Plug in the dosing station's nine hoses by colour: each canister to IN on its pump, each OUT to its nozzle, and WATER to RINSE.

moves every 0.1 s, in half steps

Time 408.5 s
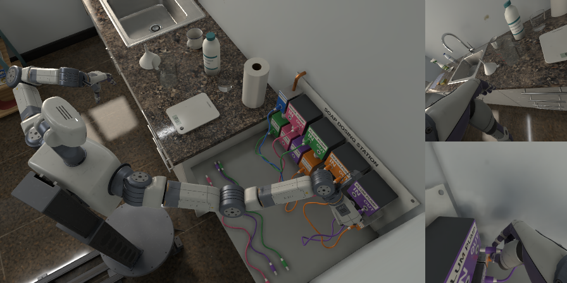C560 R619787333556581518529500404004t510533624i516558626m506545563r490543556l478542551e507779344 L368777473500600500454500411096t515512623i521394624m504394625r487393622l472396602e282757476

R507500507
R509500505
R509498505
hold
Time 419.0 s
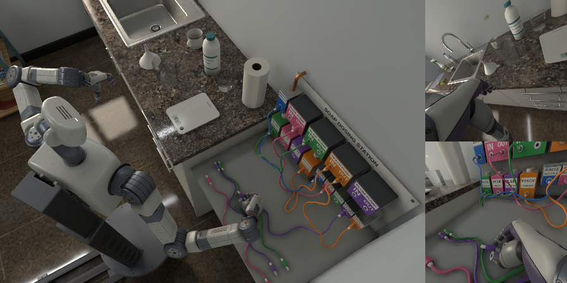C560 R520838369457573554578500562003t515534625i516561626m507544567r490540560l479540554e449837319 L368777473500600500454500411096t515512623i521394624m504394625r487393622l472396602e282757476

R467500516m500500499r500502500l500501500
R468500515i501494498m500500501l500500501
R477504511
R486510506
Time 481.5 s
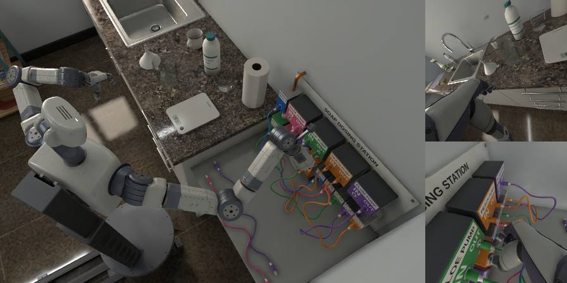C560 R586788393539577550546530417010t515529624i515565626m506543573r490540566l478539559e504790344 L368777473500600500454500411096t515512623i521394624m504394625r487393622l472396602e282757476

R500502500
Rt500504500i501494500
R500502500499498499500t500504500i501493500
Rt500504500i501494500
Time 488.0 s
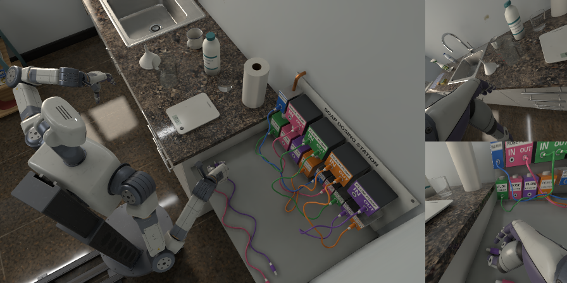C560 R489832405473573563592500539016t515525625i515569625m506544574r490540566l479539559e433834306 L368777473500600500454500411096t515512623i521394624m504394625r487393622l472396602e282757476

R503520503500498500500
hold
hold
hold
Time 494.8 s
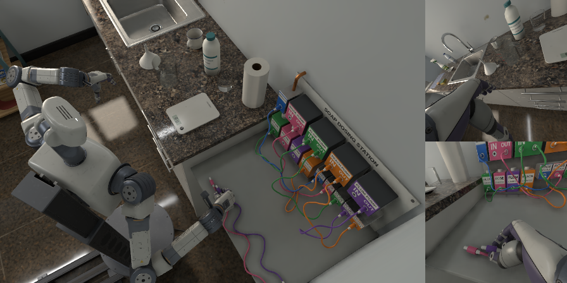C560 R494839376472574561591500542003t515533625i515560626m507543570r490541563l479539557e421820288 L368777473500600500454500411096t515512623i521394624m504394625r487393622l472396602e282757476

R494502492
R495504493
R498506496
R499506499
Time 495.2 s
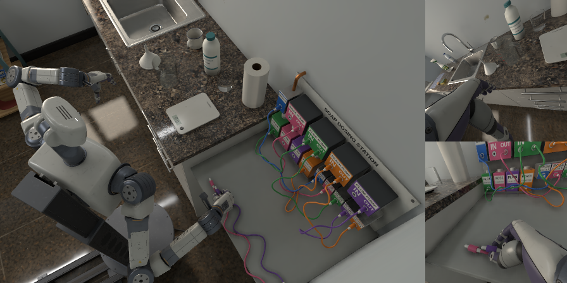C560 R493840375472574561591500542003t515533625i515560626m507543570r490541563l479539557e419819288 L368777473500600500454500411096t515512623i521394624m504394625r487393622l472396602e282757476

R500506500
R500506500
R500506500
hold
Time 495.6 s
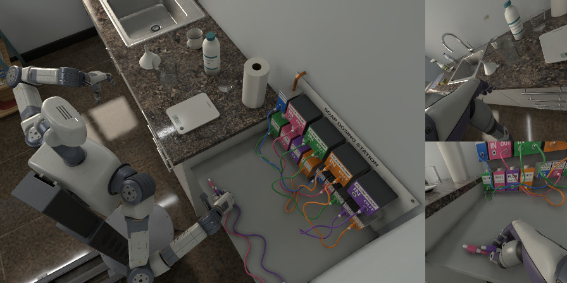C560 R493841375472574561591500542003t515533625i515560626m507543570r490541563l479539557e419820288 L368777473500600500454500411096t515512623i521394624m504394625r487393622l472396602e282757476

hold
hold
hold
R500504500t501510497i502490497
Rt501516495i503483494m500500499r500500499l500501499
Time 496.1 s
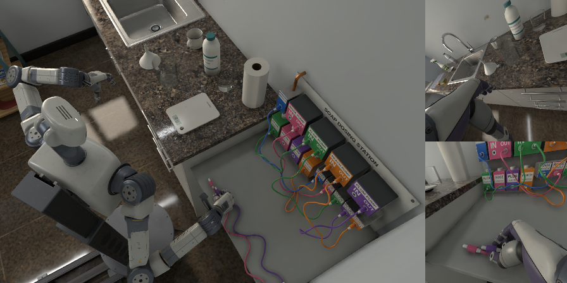C560 R493841375472574561591500542003t515534625i516560626m507544570r490541563l479539557e419820288 L368777473500600500454500411096t515512623i521394624m504394625r487393622l472396602e282757476

Rt502523492i504477491m500500497r500500497l500500498
Rt502524491i504476490
Rm500500497r500500497l501501498
R500500500m500500497r500501497l501501498
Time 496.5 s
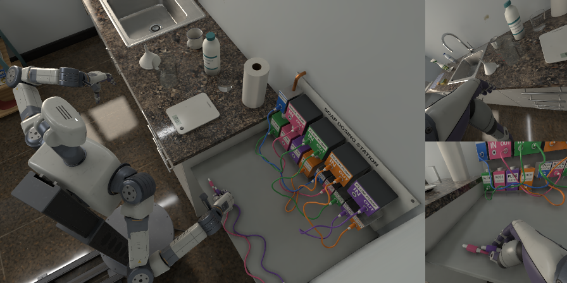C560 R493841375472574561591500542002t515534625i515559626m507544567r490541560l479540555e419820288 L368777473500600500454500411096t515512623i521394624m504394625r487393622l472396602e282757476

R501492499m500500497l501501498
R503480500m500500497r500501497l500500498
R510466507t502520493i504480492m500501498l500500498
R518460510t501514496i502486495m500501498l500501498
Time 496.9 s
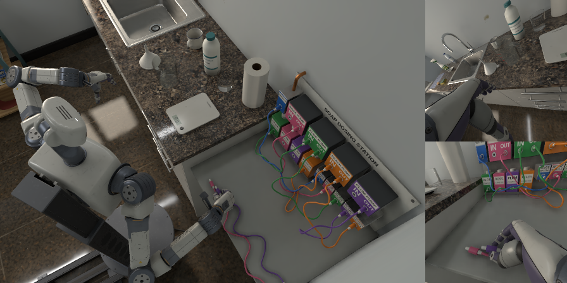C560 R494837375472574561591500542002t515534625i516559626m507544564r490542557l479541552e421819287 L368777473500600500454500411096t515512623i521394624m504394625r487393622l472396602e282757476

R513470509t501512497i502488496r499501499l500501499
hold
R500498500
hold
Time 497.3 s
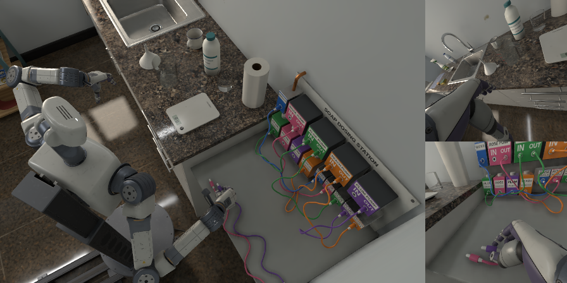C560 R496833376472574561591500542003t514534625i516559626m507545563r490542556l478542551e424819287 L368777473500600500454500411096t515512623i521394624m504394625r487393622l472396602e282757476

hold
hold
R492512491500496500500
R486524482500492500500
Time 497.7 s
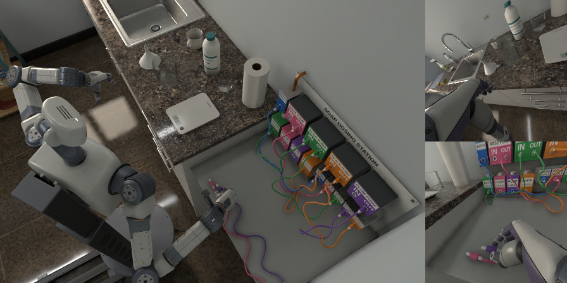C560 R495835375471574560590500544003t514534625i516559626m507545563r489542556l478542551e424819287 L368777473500600500454500411096t515512623i521394624m504394625r487393622l472396602e282757476

R485528481500492500500
R489522485
R494516492500498500500
R497512497
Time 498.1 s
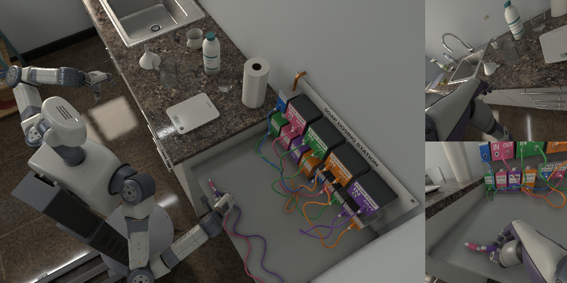C560 R493839373469574559589500546003t514534625i516559626m507545563r489542556l478542551e420818286 L368777473500600500454500411096t515512623i521394624m504394625r487393622l472396602e282757476

hold
R500504500
hold
hold
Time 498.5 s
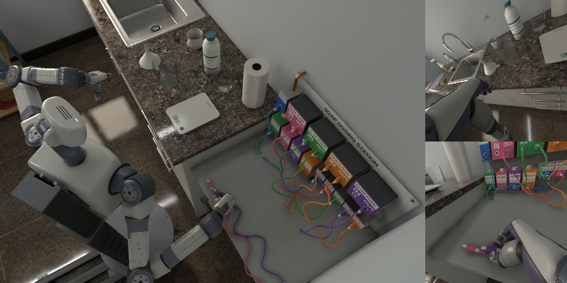C560 R493840373469574559589500547003t514534625i516559626m507545563r489542556l478542551e419818286 L368777473500600500454500411096t515512623i521394624m504394625r487393622l472396602e282757476

hold
Rt501507498i501494498
Rt501500500i500499500
Rt500498500i500502500
Rt500496500i500504500
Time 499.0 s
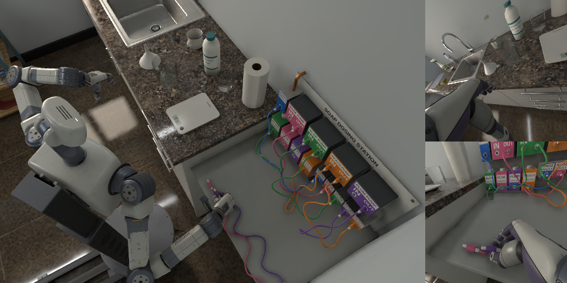C560 R493840373469574559589500547005t515532625i516561627m507545563r489542556l478542551e419818286 L368777473500600500454500411096t515512623i521394624m504394625r487393622l472396602e282757476

Rt500494499i499506499m500500502r500499502l500499501
Rt500496499m500497504r501497503l500499504
Rt500499499i499502499m500499507r500498506l500499503
Ri500499500m500500504r500499504l501499505
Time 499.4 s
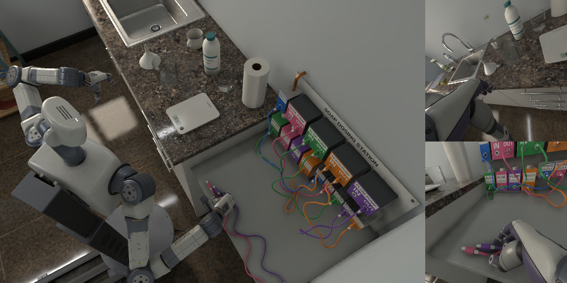C560 R493840373469574559589500547011t515528624i515566626m507543567r490540559l478540554e419818286 L368777473500600500454500411096t515512623i521394624m504394625r487393622l472396602e282757476

Rm500500503r500500503l501499504
R499502501m500500502r500500502l500500503
R499504501r500500502l500500502
R499504501m500500502r500500502
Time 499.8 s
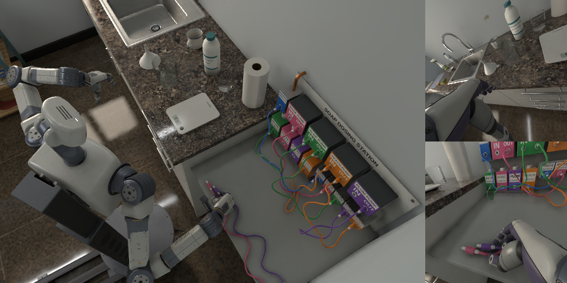C560 R493840373469574559588500547010t515529624i515565626m507543570r490540563l478540558e419818287 L368777473500600500454500411096t515512623i521394624m504394625r487393622l472396602e282757476

R499504501m499500502r500500502
Rm499500502r500500502l501500501
Rm500500502
Rm500500502l500499501
Rm500501502
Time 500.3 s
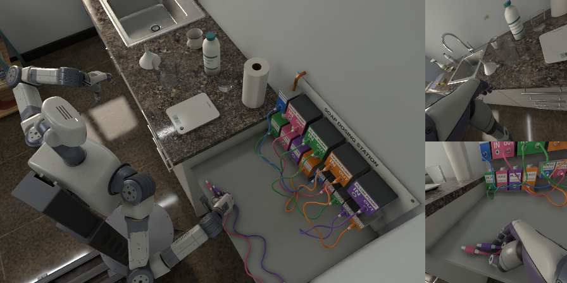C560 R492841373469574559589500547010t515529624i515565626m506543574r490540566l478539560e419818287 L368777473500600500454500411096t515512623i521394624m504394625r487393622l472396602e282757476

hold
hold
R503494500t501499500i500501499l501500500
R503488503500498500500
R499488510500490500500t500499500
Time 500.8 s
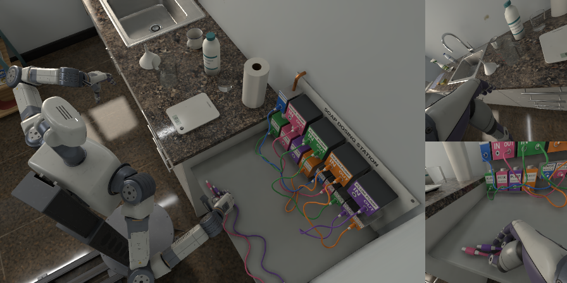C560 R493840373469574559588500547011t515528624i515565625m506544574r490540566l479539560e420818286 L368777473500600500454500411096t515512623i521394624m504394625r487393622l472396602e282757476

R497494519500482500500
R495500520500486500500
R497502516
R501502511
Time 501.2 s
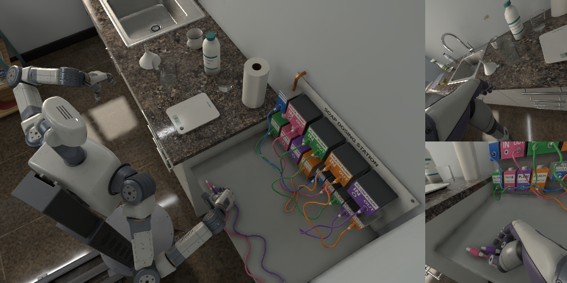C560 R492839377464574556584500554012t515528624i515565625m506544574r490540566l479539560e425818286 L368777473500600500454500411096t515512623i521394624m504394625r487393622l472396602e282757476

R508500509
R513502509
R513502509
R509506505
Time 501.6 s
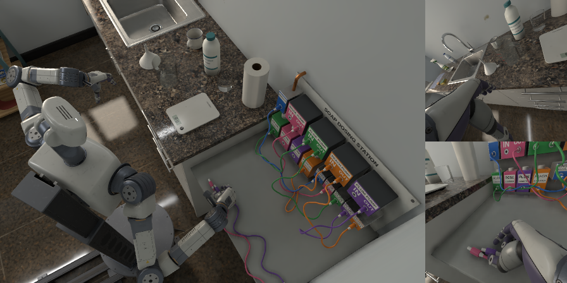C560 R494839378464574556584500554012t515528624i515565625m506544574r490540566l479539560e428819287 L368777473500600500454500411096t515512623i521394624m504394625r487393622l472396602e282757476

R504508501
R500510500
R500510500
R500508500
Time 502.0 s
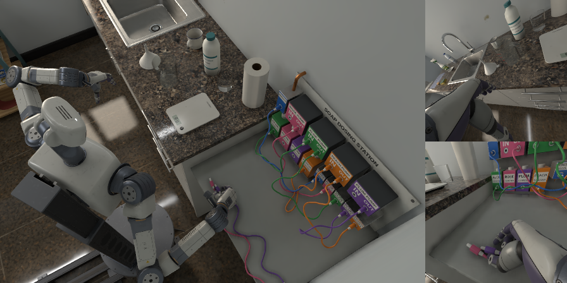C560 R494841378464574556584500554012t517528624i515565625m506544574r490540566l479539560e428819288 L368777473500600500454500411096t515512623i521394624m504394625r487393622l472396602e282757476

hold
Ri500501501
R499506501t497500501
hold
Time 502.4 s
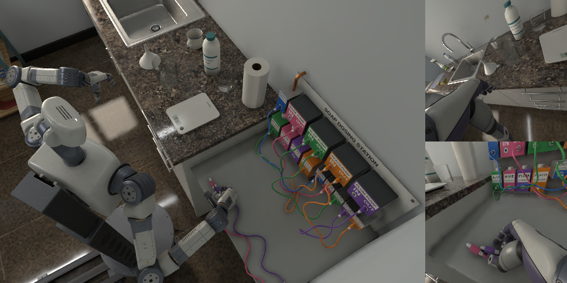C560 R495841378464574556584500554012t517528624i516566626m506544574r490540566l479539560e428819288 L368777473500600500454500411096t515512623i521394624m504394625r487393622l472396602e282757476

Rt496500501
Rt496500500
R496510502499502499500
R492514500493508496500t495500500
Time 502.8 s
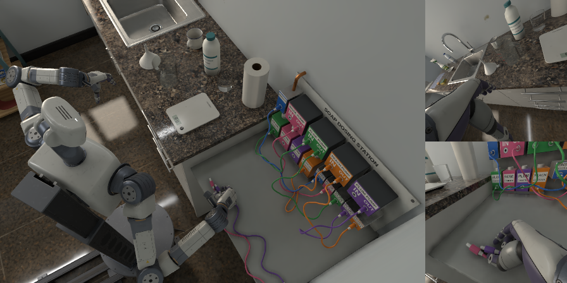C560 R494841378465575556585500553011t517529625i516566626m506544574r490540566l479539560e428819288 L368777473500600500454500411096t515512623i521394624m504394625r487393622l472396602e282757476

R489514501493508496500t495499500
R492514503496506496500t494498500
R496514504499502499500t493496500
Rt493495500
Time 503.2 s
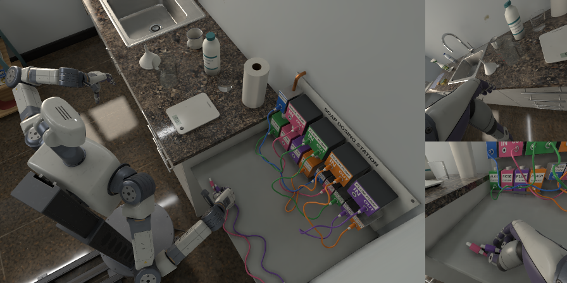C560 R494841378468577555586500550009t517531624i516566626m506544574r490540566l479539560e426819287 L367777472500600500454500411096t515512623i521394624m504394625r487393622l472396602e282757476

Rt493494501
Rt492494501
Rt492493501
hold
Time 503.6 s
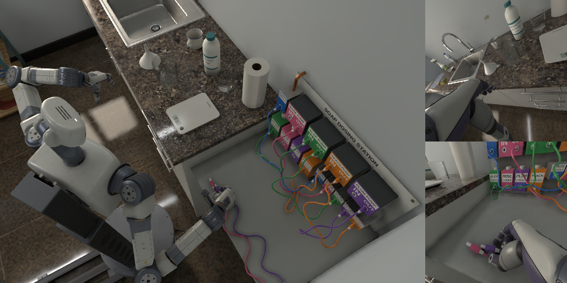C560 R494841378468577555586500550009t517531624i516566626m506544574r490540566l479539560e426819287 L367777473500600500454500411096t515512623i521394624m504394625r487393622l472396602e282757476

Rt491492501
Rt491492501
Rt491491501
R497512503
R499502501500502500500t490490501
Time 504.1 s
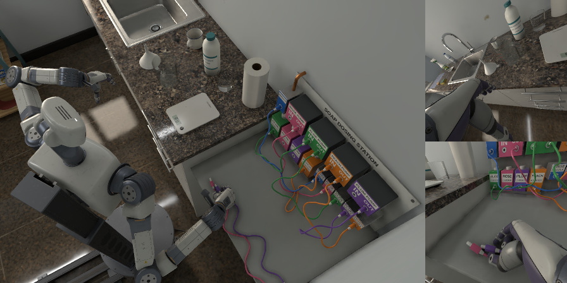C560 R494841378468577555586500550010t516530624i516566626m506544574r490540566l479539560e426819287 L367777473500600500454500411096t515512623i521394624m504394625r487393622l472396602e282757476

R500492500499504499500
R500490500493502496500t491490501
R499492501490500493500
R507496507491500495500t497497501
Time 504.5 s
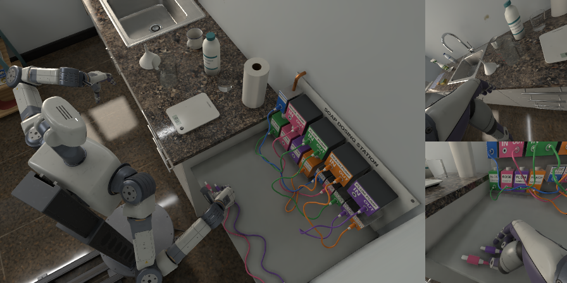C560 R494839378469579553587501549017t509523625i516566626m506544574r490540566l479539560e427819287 L368777473500600500454500411096t515512623i521394624m504394625r487393622l472396602e282757476

R515500511t500499501
R522502514t501502500
R522502514t502504500
R516506509t503506499
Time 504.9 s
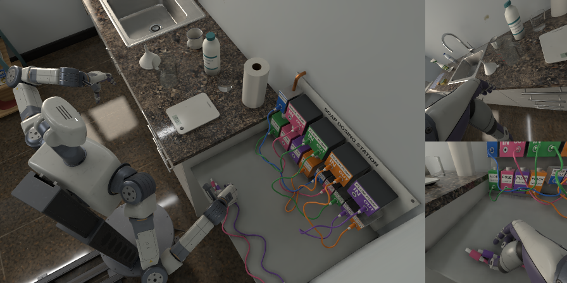C560 R497839380470581551587501549019t510521626i516566626m506544574r490540566l479539560e432819288 L368777473500600500454500411096t515512623i521394624m504394625r487393622l472396602e282757476

R507510504t503506499
R501512501t503506499
R501512501t502506499
Rt501506499
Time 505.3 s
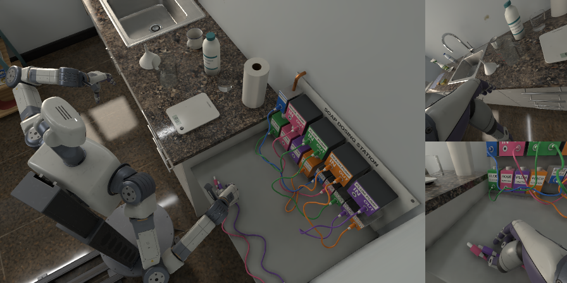C560 R498840381471581551587501549016t515524625i516566626m506544574r490540566l479539560e433820289 L367777473500600500454500411096t515512623i521394624m504394625r487393622l472396602e282757476

Rt500507499
Rt499507498
Rt499507498
Rt498507498
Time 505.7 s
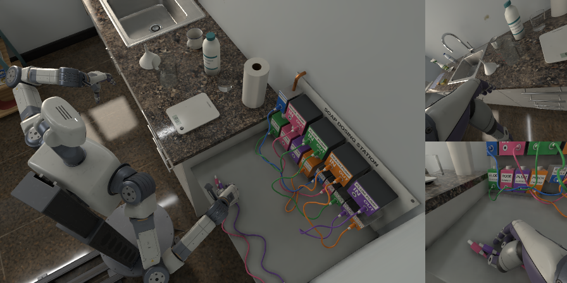C560 R498841381470581551587501549012t517528624i516566626m506544574r490540566l479539560e433820289 L367777473500600500454500411096t515512623i521394624m504394625r487393622l472396602e282757476

hold
Rt497504499
hold
Rt496503500
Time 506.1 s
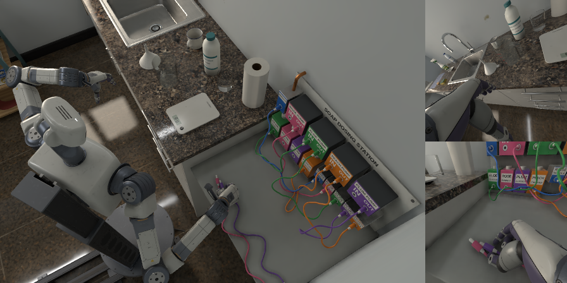C560 R498841381470581551587501549011t517529624i516566626m506544574r490540566l479539560e433820289 L367777473500600500454500411096t515512623i521394624m504394625r487393622l472396602e282757476

R499502501499508501500
R495498506496520507500t495502500
R493496507495528509500
R493500507496526507500
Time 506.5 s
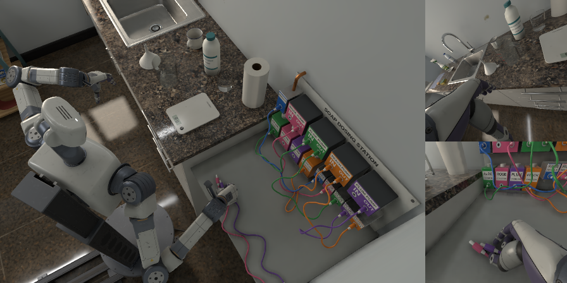C560 R498840382473581552592505539009t513531624i516566626m506544574r490540566l479539560e431822290 L368777473500600500454500411096t515512623i521394624m504394625r487393622l472396602e282757476

R495504506497520506500t499500500
R497508503t500499500
R499508501t501498501
Rt502497501
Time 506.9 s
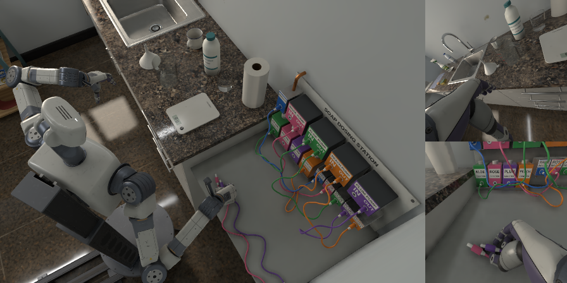C560 R497840382476581554595508531009t513531624i516566626m506544574r490540566l479539560e430824292 L368777473500600500454500411096t515512623i521394624m504394625r487393622l472396602e282757476

hold
Rt502496501
Rt501496501
Rt501495501
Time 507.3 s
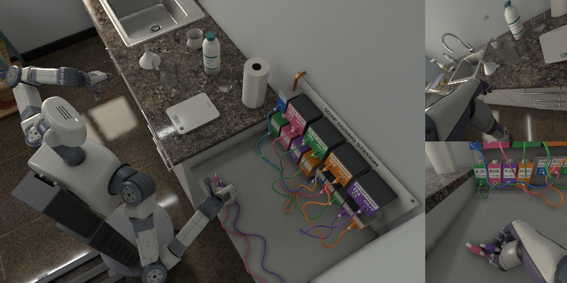C560 R497841382476581554595508531009t515530624i516566626m506544574r490540566l479539560e430824292 L368777473500600500454500411096t515512623i521394624m504394625r487393622l472396602e282757476

hold
Rt500495501
hold
Rt498496501
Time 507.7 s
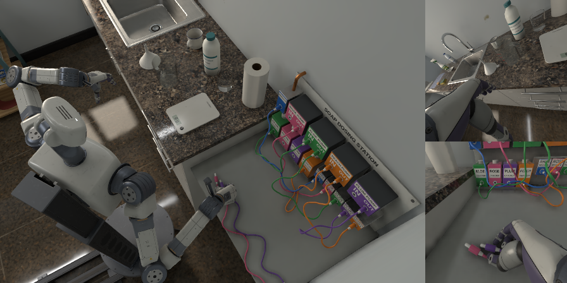C560 R497841382476581554595508531011t517528625i516566626m506544574r490540566l479539560e430824292 L368777473500600500454500411096t515512623i521394624m504394625r487393622l472396602e282757476

Rt498496500
hold
hold
Rt497496501
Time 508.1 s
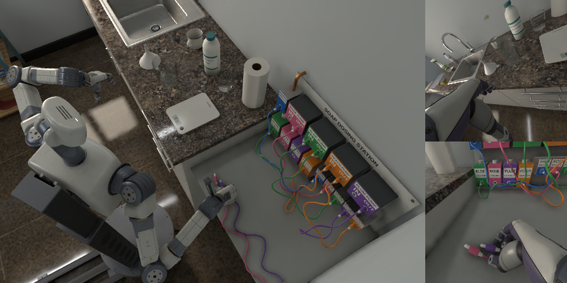C560 R497841382476581554595508531012t516527624i516566626m506544574r490540566l479539560e429824292 L368777473500600500454500411096t515512623i521394624m504394625r487393622l472396602e282757476

hold
hold
Rt497497500
hold
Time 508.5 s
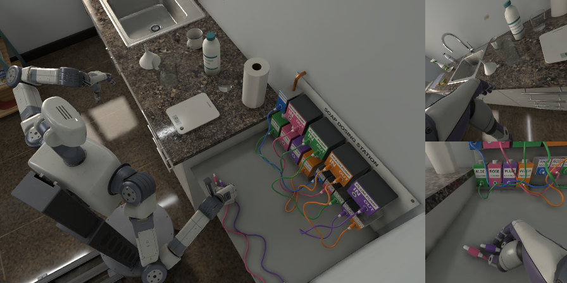C560 R497841382476581554595508531012t516527625i516566626m506544574r490540566l479539560e429824292 L368777473500600500454500411096t515512623i521394624m504394625r487393622l472396602e282757476

R499504501500498500500t498504500i500494500
R500502503500494497500t499504500
R501504501501494496500t499504500i500493500
R501506501501496493500t499506500i500493500
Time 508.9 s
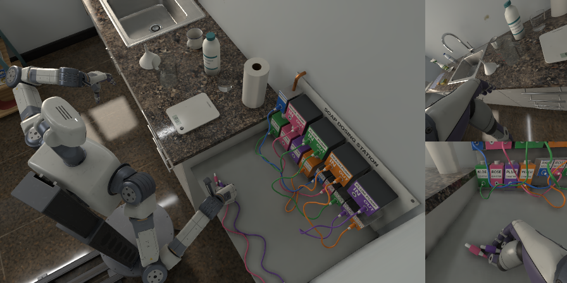C560 R497841383475581554594507533008t516529625i516561626m506544574r490540566l479539560e430823292 L368777473500600500454500411096t515512623i521394624m504394625r487393622l472396602e282757476

R500506500502498491500t499501500i501493500
R499508501504500490500i501493499
R499510501504500493500t499506499i501495499
R499510501501500496500t499511497i501492497m500500498r500500499l500500499
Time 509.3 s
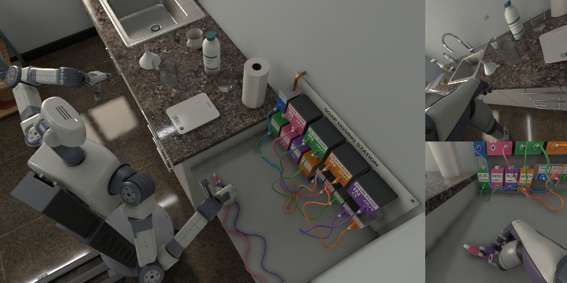C560 R497841382480581555594501534006t517529625i516555626m506544574r490540566l479539560e427824292 L367777473500600500454500411096t515512623i521394624m504394625r487393622l472396602e282757476

R500510503t499514496i502490496m500500497r500500497l500500497
Rm500500497l501500497
Rt499513497m500500497r500500497
Rm500500497r500500497l501501497
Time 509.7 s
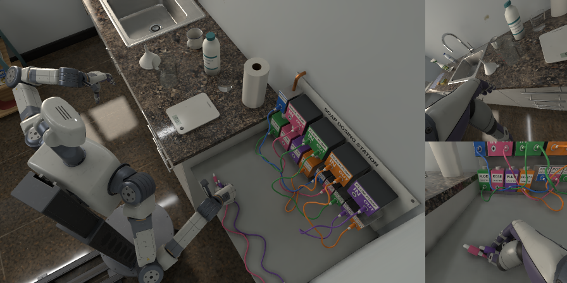C560 R497841382480581555594500534004t517530625i517554625m506544571r490540563l479539557e426824292 L367777473500600500454500411096t515512623i521394624m504394625r487393622l472396602e282757476

R503506503m500500497
R502496504m500500497r500500497
R502486504500494500500m500500497r500501497l500500498
R500478506501484499500
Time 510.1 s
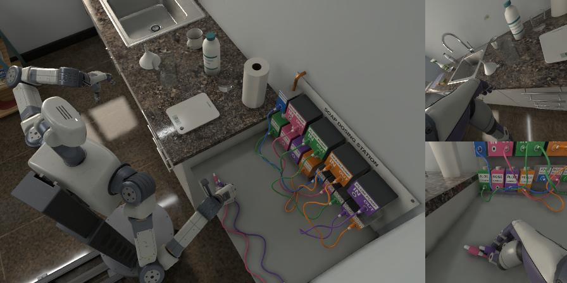C560 R497840383479581555594501535004t516531625i517555626m506544567r490540559l479540554e428823291 L368777473500600500454500411096t515512623i521394624m504394625r487393622l472396602e282757476

R499476507501474499500m500500497r500501498l500500498
R494478513500466500500
R491484516500462500500
R490492518500460500500m500501498r500501499l500501499
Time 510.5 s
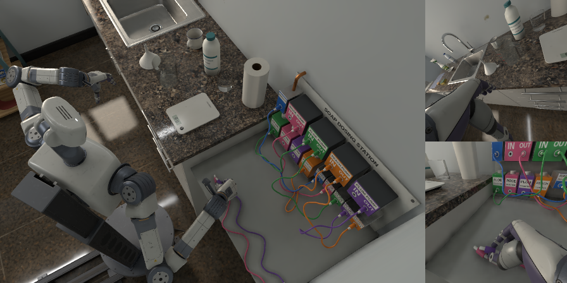C560 R496836385470581550586500551003t516531625i517555626m506544565r490541558l479540552e438818288 L368777473500600500454500411096t515512623i521394624m504394625r487393622l472396602e282757476

R490496518500462500500
R491498516500464500500
R495500512500470500500r499501499l500501499
hold
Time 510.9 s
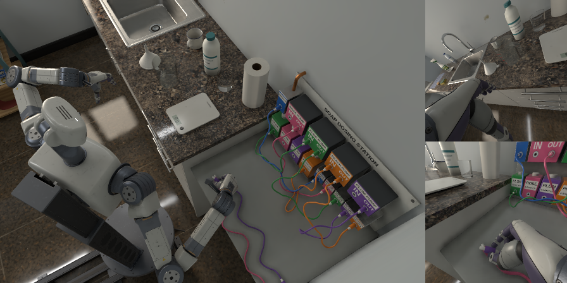C560 R494835388458581541569500572004t516531625i517555626m506545563r490542557l478541552e448815288 L368777473500600500454500411096t515512623i521394624m504394625r487393622l472396602e282757476

hold
hold
R492500509
R487500518
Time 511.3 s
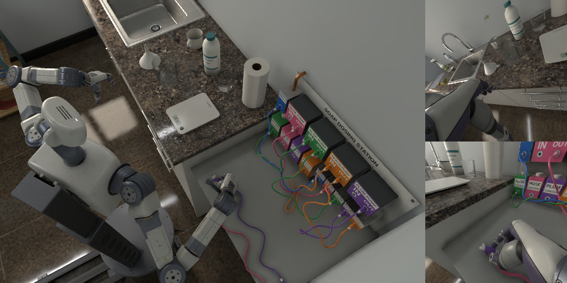C560 R493835388456581539567500575004t516531625i517555626m506545563r490542556l478542551e449815289 L368777473500600500454500411096t515512623i521394624m504394625r487393622l472396602e282757476

R486502522
R490506518
R493508510
R497510503
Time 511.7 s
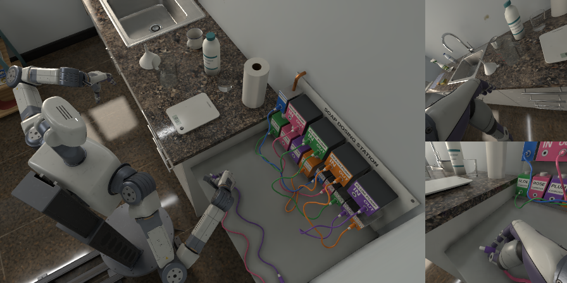C560 R491836392456581539566500575004t516531625i517555626m506545563r490542556l478542551e449816290 L368777473500600500454500411096t515512623i521394624m504394625r487393622l472396602e282757476

R500508500
R500508500
hold
hold
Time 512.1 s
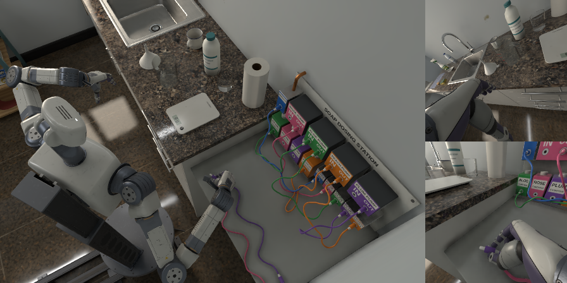C560 R491837392456581539567500575004t516531625i517555626m506545563r490542556l478542551e449816290 L368777473500600500454500411096t515512623i521394624m504394625r487393622l472396602e282757476

hold
hold
Rt499509498i501492498r500501500
R500506500t498508498i500493498m500500501r500500501l501500501
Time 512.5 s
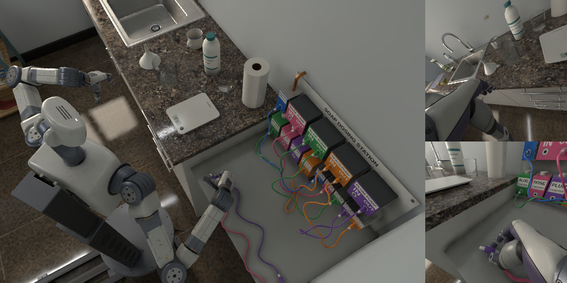C560 R491837392456581539567500575004t517531625i517555626m506545563r490542556l478542551e449816290 L368777473500600500454500411096t515512623i521394624m504394625r487393622l472396602e282757476

R500508500t498507498i500494498m500499502r500500502l501499502
R500510500t498506498m500499504r500499503l501499503
R501512499i501495498m500499504r500499503
R501514499t498506499r500499503l500499502
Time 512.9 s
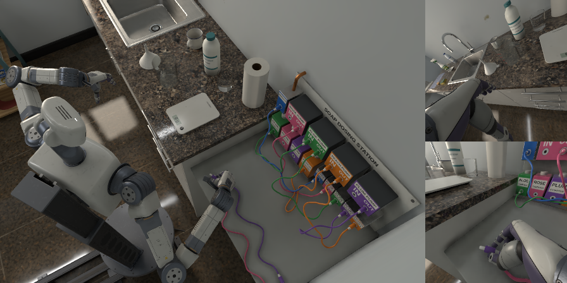C560 R491837392456581539567500575004t517530625i516555626m506544567r490542559l479541554e449816290 L367777473500600500454500411096t515512623i521394624m504394625r487393622l472396602e282757476

Ri501496499m500500502l500499502
Rt497505499m500500502r500500502
R500504500m500500502
Rm500500502r500500501l501500501
